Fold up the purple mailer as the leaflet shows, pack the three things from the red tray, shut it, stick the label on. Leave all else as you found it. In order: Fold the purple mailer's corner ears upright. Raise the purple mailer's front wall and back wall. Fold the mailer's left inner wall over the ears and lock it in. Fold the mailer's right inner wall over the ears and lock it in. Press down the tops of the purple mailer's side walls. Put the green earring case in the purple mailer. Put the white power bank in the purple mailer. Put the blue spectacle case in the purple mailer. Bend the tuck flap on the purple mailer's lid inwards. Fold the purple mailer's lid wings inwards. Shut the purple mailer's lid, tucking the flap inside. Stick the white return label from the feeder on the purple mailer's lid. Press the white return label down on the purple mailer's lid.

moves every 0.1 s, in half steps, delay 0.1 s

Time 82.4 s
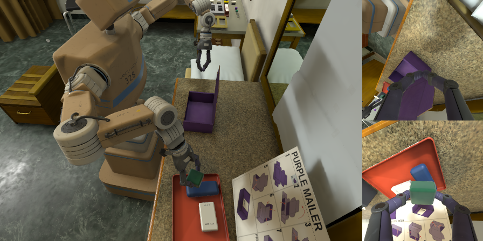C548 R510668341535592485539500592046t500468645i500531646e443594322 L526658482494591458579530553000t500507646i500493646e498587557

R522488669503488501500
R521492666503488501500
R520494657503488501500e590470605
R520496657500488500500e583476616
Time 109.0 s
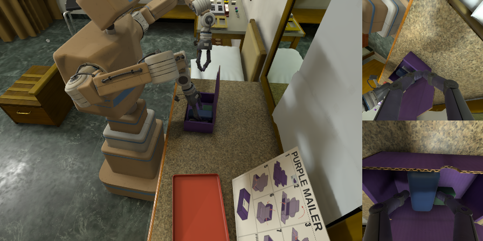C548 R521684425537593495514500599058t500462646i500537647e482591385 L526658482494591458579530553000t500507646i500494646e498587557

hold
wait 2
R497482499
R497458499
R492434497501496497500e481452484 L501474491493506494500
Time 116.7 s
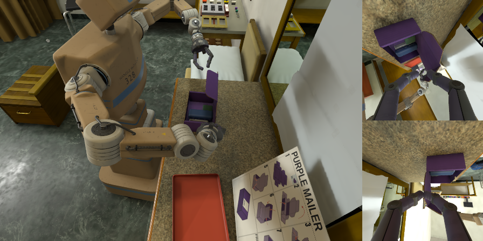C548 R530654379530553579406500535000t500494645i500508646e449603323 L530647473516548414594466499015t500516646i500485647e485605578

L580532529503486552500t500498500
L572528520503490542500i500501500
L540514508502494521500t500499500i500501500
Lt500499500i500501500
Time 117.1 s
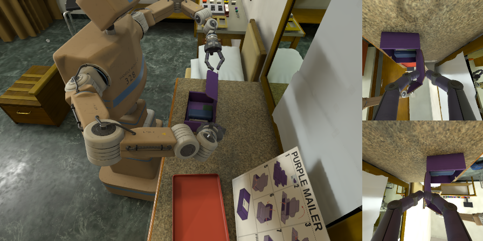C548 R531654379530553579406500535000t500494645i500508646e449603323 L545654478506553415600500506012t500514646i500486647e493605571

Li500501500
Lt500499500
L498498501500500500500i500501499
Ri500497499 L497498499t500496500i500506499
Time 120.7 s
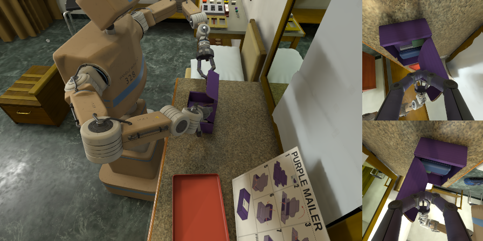C548 R521653403530555578406529516000t500498643i500508646e449601323 L529653459508555417595472490000t500506646i500495646e497602566

R506500517505514496500t500512494i500478488 L502500482494486496500i500512494
R502502482504512499500t500513494i500476487 L508502516496490500500t500491496i500514493
R504504473502508499500t500514493i500475486 L513504527498494501500i500515492
R510506477502504499500t500515492i500473485 L516506520498496501500t500493496i500511494
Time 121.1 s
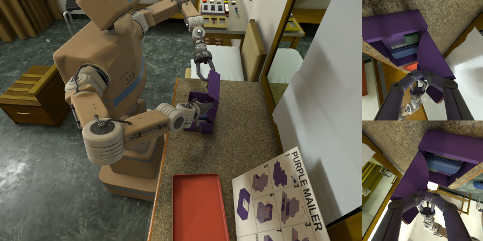C548 R523654406540552575409534525000t500498644i500508646e448603322 L530654456518552416594466499000t500506646i500495647e497603566

R521506483t500509496i500481491 L525508510t500498499i500504498
R525508488502502499500t500506499i500489496 L527508504t500499499
R518504495t500505500i500491497 L518504502t500488494i500519490
Rt500505499 Lt500486493i500521489
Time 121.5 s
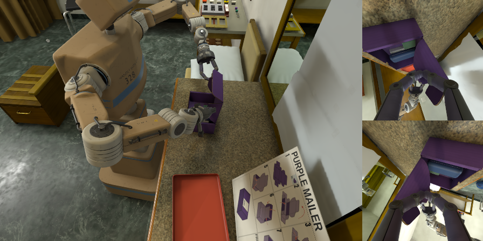C548 R527656402541551575410534527000t500498645i500509647e449604323 L535656458518551416594466500000t500507646i500494646e498605565

Lt500486492i500521488
Rt500505498i500489495 Lt500485492i500522487
R498498501t500504498i500487495 Lt500484492i500524487
Rt500504497i500486494 Lt500483492i500525486
Rt500507497 Lt500490495i500516492
R500498500t500506498i500489495 Lt500497498i500506497
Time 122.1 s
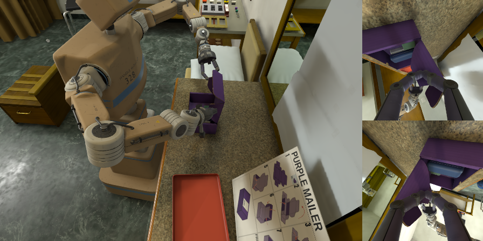C548 R527656402542551575410534527000t500498645i500510648e449604323 L536656458519551416594466500000t500506645i500495646e498605565

Lt500500499i500502499
Rt500505498
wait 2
R507494497500498500500t500502498i500491496 L506492500499498498500t500500499i500500499
R519490495499496498500t500490500i500502498 L513488499499496498500t500509501i500489501
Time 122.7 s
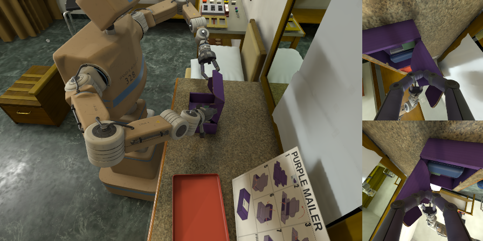C548 R528656402542551575410534527000t500499646i500510648e450604323 L536656458519551416594466500000t500508645i500495646e498605565

R524488495499494498500t500478501i500513499 L516488498499496498500t500519501i500479501
R524486495501494497500t500479501i500518500 L516488498499496496500t500520500i500477501
R523486493501496497500t500482500i500517500 L515488499t500515499i500481500
R523486493500496496500t500491500i500512500 L515486499499498498500t500506500i500486500
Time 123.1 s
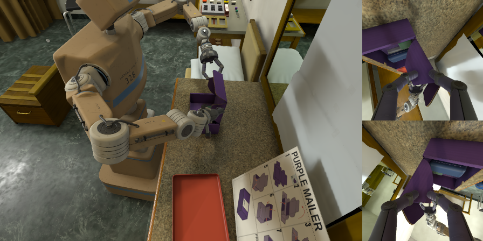C548 R533654401539550577409535523029t500477646i500524647e453604325 L540653457522550416593464503035t500527646i500476647e498604565

R524488495500494496500t500496500i500507499 L516486498499498498500t500501500
R524488495499492498500 L514488497499500498500t500499500
R518492502494478500500 L510490492506516498500t500498500i500499500
R510494509489462500500i500498500 L506494489510536498500i500502500
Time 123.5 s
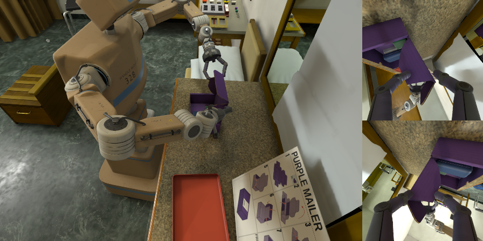C548 R538652399535550579409537518045t500471646i500533646e458603330 L543652457522550416593464502048t500530646i500465646e499603562

R505496513487454501500i500497500 L504496488512546498500i500504500
R503494514487456501500t500503499i500498500 L502494489512544498500i500505500
R500494511491472499500t500507498i500493499 L500494494508528499500i500506500
R497496508496488500500i500493499 Li500506499
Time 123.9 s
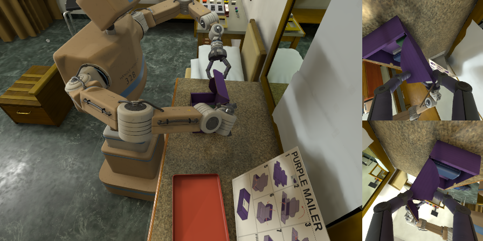C548 R540651402511557582408537487043t500472646i500532646e469599342 L544651454497557418588463471045t500529646i500467647e504599553

Ri500492499 Li500506499
Rt500503500i500495500 L497496499i500506499
Li500505500
Ri500497499 Li500505500
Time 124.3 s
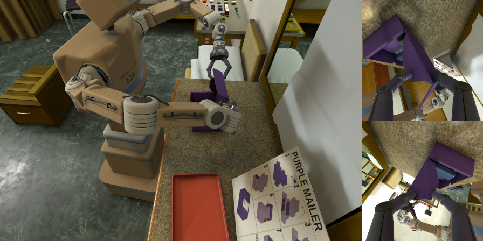C548 R539651402509558581408537484033t500477645i500527646e470599342 L543651454496558419588464469042t500529646i500471646e504599552

hold
hold
Ri500499500
Rt500501500i500500501
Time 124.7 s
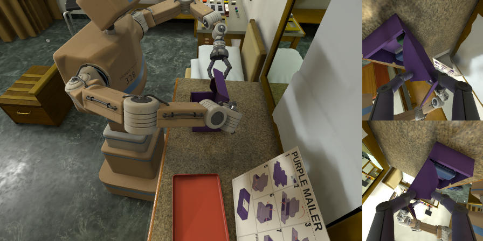C548 R539651402509558581408537484032t500477645i500526645e470599342 L543651454496558419588464469041t500529646i500472647e504599552

R509498501502504499500t500499500i500501500 L498498505500496500500e499494498
R525498499506508500500t500496501i500502501 L497496510500494500500
R529498497508510499500t500493501i500503501 L499496513500492500500t500499500
R523500500506510500500t500494501 L499498513500490500500
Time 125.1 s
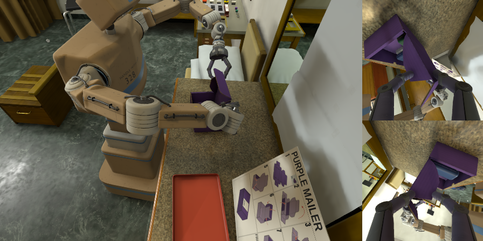C548 R544651402512555583408537489038t500474646i500529647e471601344 L544651456498558418589464473040t500530646i500473647e503598554

R512498504502502499500t500496500 L499496513500490500500
R505496509497490499500t500498500 L498496511500492500500
R501496519496480500500 L499496509500494500500t500498500i500502500
R500496528494476500500 Li500501500
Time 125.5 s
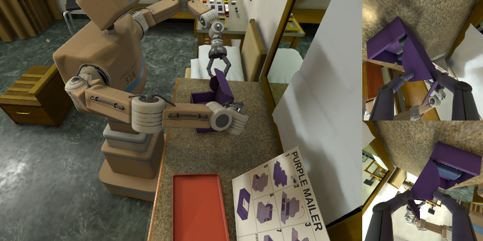C548 R546651403508555583408537484044t500470646i500531647e475603350 L544651458503558419591464478039t500529646i500473647e501598557

R498498522494480500500
R494498513i500499499
Lt500501500
Li500501499
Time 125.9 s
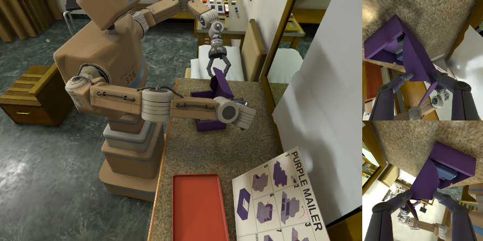C548 R546651406501558582410536475044t500469646i500530647e479603357 L544651459503558419591464478039t500528646i500473647e501598557

Ri500499500
R495496491 L498498505499498498500
R498496467 L499498520500492500500i500501500
R501498452500502500500 L501498530500486500500
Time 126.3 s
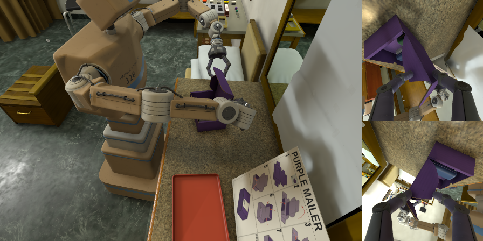C548 R546651403501558582410536475043t500469646i500529646e479604356 L544651460505558419591464480040t500529646i500472646e500598559

R505498462504508499500 L500498534500484500500
R514500480508516499500i500501500 L499498530502488499500
R535500495513524501500
R542500503513524501500
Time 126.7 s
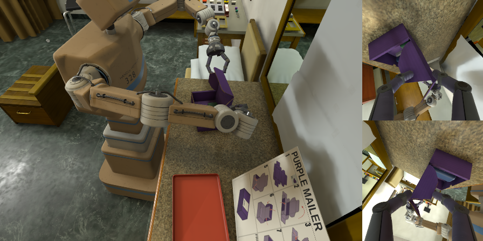C548 R551651398509553584408537487043t500469646i500530646e479608355 L545651466513558420592463488039t500529646i500473646e497599564

R526500505506516500500 Li500499500
R505496502502506499500
hold
hold
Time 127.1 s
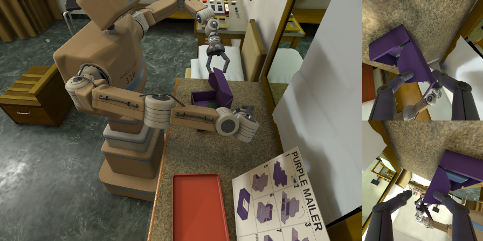C548 R555651398515550585407537494044t500469646i500530646e480610357 L545651466512558420592464488040t500529646i500472646e497599564

R494498500
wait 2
Li500500501
hold
R490496502 L497496499
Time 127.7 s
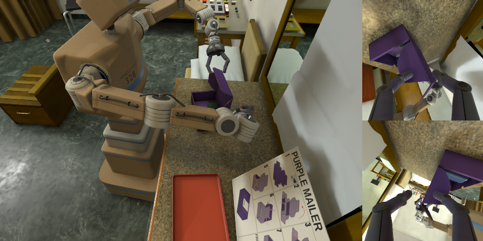C548 R555651398515550585407537494044t500469646i500530646e480611358 L545651466512558420592464488040t500529646i500472647e497599564

R487496501
hold
hold
Li500500499
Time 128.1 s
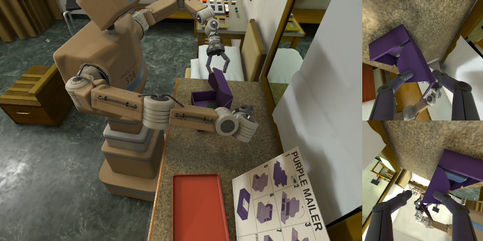C548 R555651398515550585407537494044t500469646i500530646e479610356 L545651466512559420592464488041t500529646i500472647e497598564

R494496502
R494496500
R492496497500502500500 L499496496 B500499502
R490496495 L500496494500502500500 B500497506
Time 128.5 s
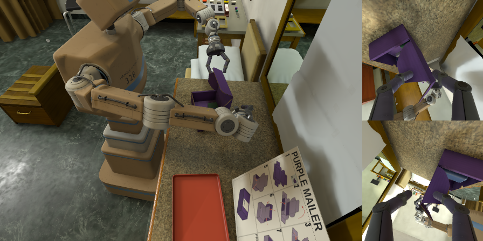C548 R555651398515551585407537494044t500469646i500530646e479609355 L545651466512558420592464488040t500529646i500472646e497598564

R486496492500504500500 L499498492500504500500 B501495509
R485498489500506500500 L501498491500504500500 B501494512
R484498487500506500500 L502498489500506500500 B501493515
R483498487500506500500 L502496487500506500500 B501491517
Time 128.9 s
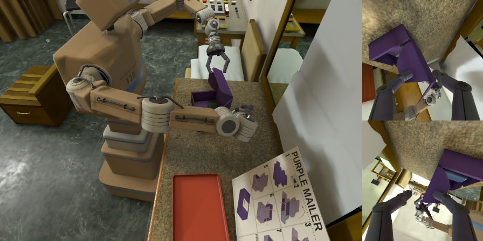C548 R555651398515551585407537494044t500469646i500530646e479608350 L545651466512558420592464488041t500529646i500472646e496598563

R481496483500508500500 L502496487500508500500 B501490519
R481498481500508500500 L501498483500508500500 B501489521
R479498481500508500500 L503498482500508500500 B501489522
R478496482500508500500 L506496484500508500500 B501488523
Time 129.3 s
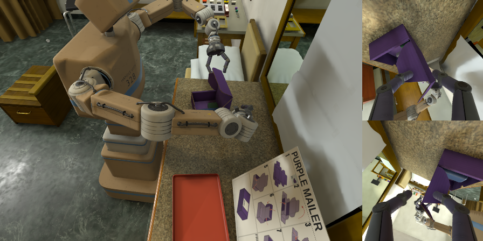C548 R554651399515551585407537494044t500469646i500530646e480605340 L545651466512559420593464488040t500529646i500472646e491598558

R478496481499510498500 L503496482500510500500 B501488524
R480498480500510500500 L502498483499510498500 B502488523
R481498482500508500500 L503498485500508498500 B502489522
R482496482500508500500 L505498485500508500500 B501489522
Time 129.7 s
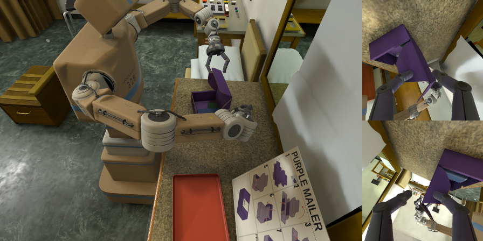C548 R554651399515551585407537494044t500469646i500530646e482605333 L545651466512558420592464488040t500529646i500472646e487598555

R482496483500508500500 L503498487500508500500 B501489521
R481496485500508500500 L502498487500508500500 B501490520
R485498486500506500500 L502498487500506500500 B501491517
R486498490500504500500 L500498490500504500500 B501493514
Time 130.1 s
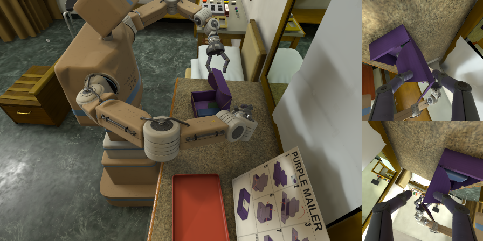C548 R554651399515551585407537494044t500469646i500530646e484604326 L545651466512558420592464488040t500529646i500472646e484598551

R489496492500504500500 L499496492500504500500 B501494512
R491496495500504500500 L499496496i500500501 B500496509
R494496497 L500498498500502500500 B500497506
hold
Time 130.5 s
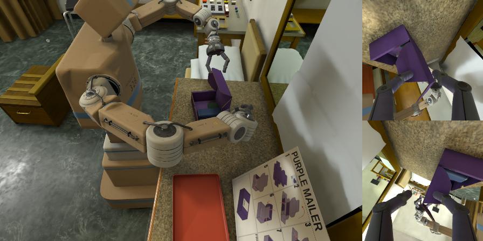C548 R555651399515550585407537494044t500469646i500530646e486604322 L545651467513559420593464488040t500529646i500472647e481598548

hold
hold
hold
R491496511498492498500 L496496496
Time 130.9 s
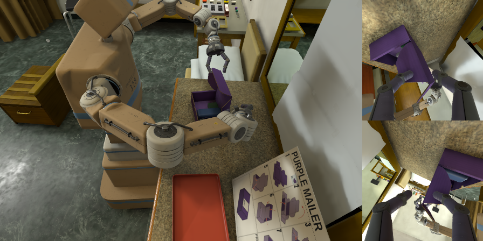C548 R555651399514550585407537494044t500469646i500530646e486604322 L545651467513559420593464488040t500529646i500472647e481598548

R485496524494484497500 L493496495500500498500
R481496530492480497500 L491496493498500496500i500500499
R481494528494482497500 L491498493
R484494522496484498500 L493498491
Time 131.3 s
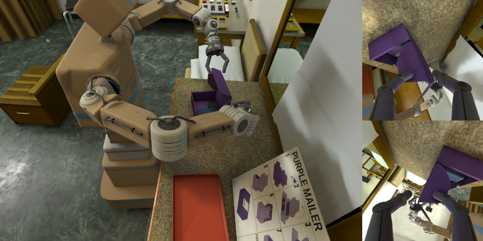C548 R552651404506554584409538482044t500469646i500530646e489602325 L544651465513558419592463489040t500529646i500473646e481598548

R488496518496486500500 L495496489i500499500
R492496515496488500500 L495496489
R492496515496490498500i500500501 L495498489500502500500
R490496515496490498500 L495498489
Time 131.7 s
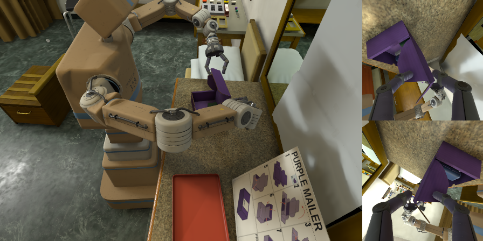C548 R550651407498556583412538472043t500469646i500530646e491600330 L543651463513558419592463488040t500529646i500472646e481599548

R490498515496490500500 L495498491
L495496493i500500501
hold
Ri500501500
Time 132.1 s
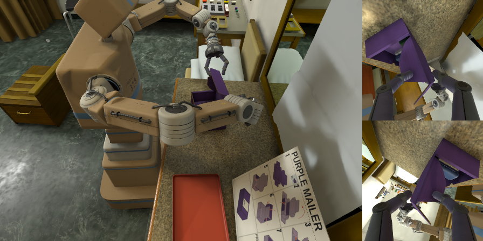C548 R549651409494558581413537467043t500469646i500529647e493599334 L543651462513558419592463488041t500529646i500471647e482599547

hold
hold
Ri500501500 L498498500i500501500
R498496502 L498498500502500500500
R500498504
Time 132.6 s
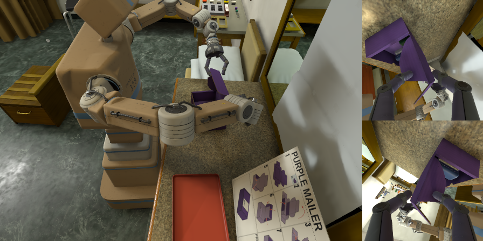C548 R549651409494558581413537467044t500469646i500530647e493599334 L543651462512558420592463487041t500529646i500472647e482598547

hold
hold
R498498500
hold
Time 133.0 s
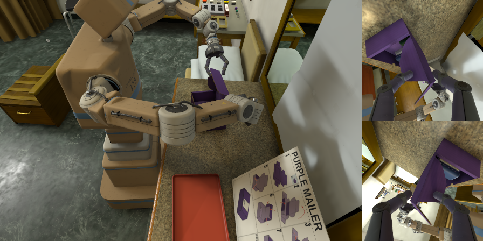C548 R549651410494558581413537467044t500469646i500531647e494599335 L543651462512559420592463487040t500529646i500472647e482598546

R492498501500498498500 L492498499500502498500
R482500500498496496500 L483500496502506496500
R474500499495496495500 L475502495504506496500
R470504500497498490500i500499500 L471504495505504491500
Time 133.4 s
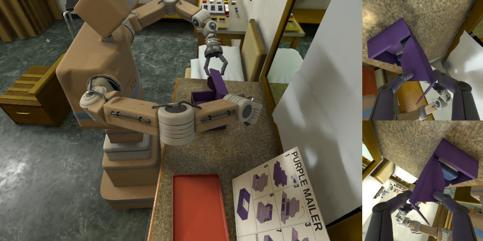C548 R547651410493559580415539464044t500469646i500530647e492598333 L540651461511559420591461484040t500529646i500472647e482598547

R468508498499500488500 L467508496505500487500
R466512498498502486500 L465512496504498485500i500500499
R464514498498502486500 L463518496505498487500
R461518497497502488500 L461520497507498491500i500499500
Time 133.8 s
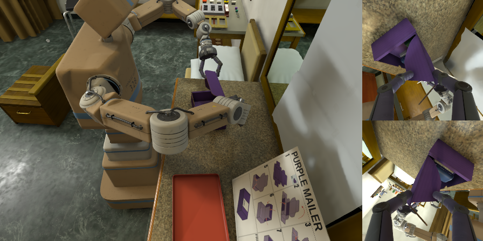C548 R540654409500561579419546464043t500469646i500530647e488598325 L534654460517561422587453483041t500530646i500473646e478598552

R461522497493504491500 L461524497509496495500t500498499
R461526497491504495500 L463526494510496497500t500497500
R466526498490502499500 L467526496510498501500
R470526500485500506500 L471524495515500508500t500497499i500503499
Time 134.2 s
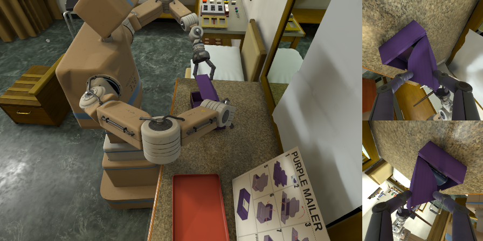C548 R533660408504565576420548464044t500468646i500530647e484599321 L527660459521565427586452482042t500530646i500472646e477598553

R476524499477496511500t500502500 L475524497518504516500t500494498i500508498
R480526500474494515500 L479526496521506522500t500495499
R486512498478496515500 L490524497518506520500
R491482491487500512500 L506518499514506514500t500498500i500501500
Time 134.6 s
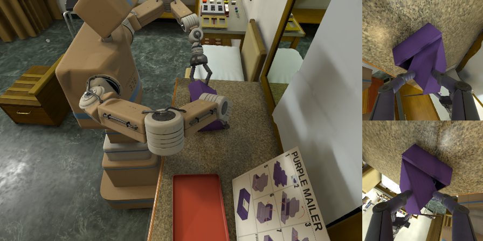C548 R529665408496576565417534455043t500470646i500530647e488594327 L523666459509576436590466473032t500526645i500478645e481594546

R495458491495510509500 L518514502507504509500t500501500i500499501
R496450498497522510500 L522514501505502505500i500498501
R493456511495530513500t500499500 L522514499505502505500i500498501
R490464521496532515500e497480506 L524512501505504505500
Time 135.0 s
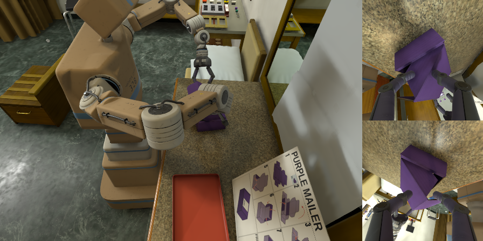C548 R528657407499578562410526466043t500470646i500530647e485590326 L527669459503579439591473470036t500527645i500475646e485595540

R478474539498530514500e502482514 L524514501i500499500
R462480567498530514500 L524514501502502504500t500501501
R453488582497526512500 L518510502502502504500
R459496577499518506500
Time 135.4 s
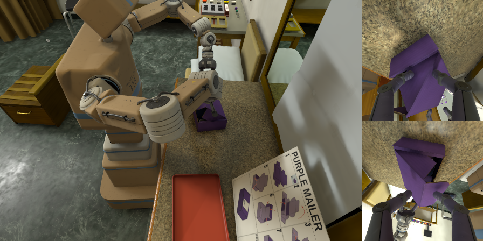C548 R522653419504580560402516485043t500469646i500530647e487587331 L532672460499581441591477467039t500529646i500474646e488596535

R468506568500508504500
R474514555
R483516540
hold
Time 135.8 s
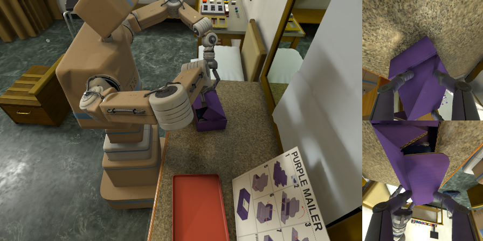C548 R517656431504580560402514489044t500469646i500530647e492587338 L533672460499581441591477467039t500529646i500474646e488596534

R496502504t500501500
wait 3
Rt500501500
hold
R498498498
Rt500502500
hold
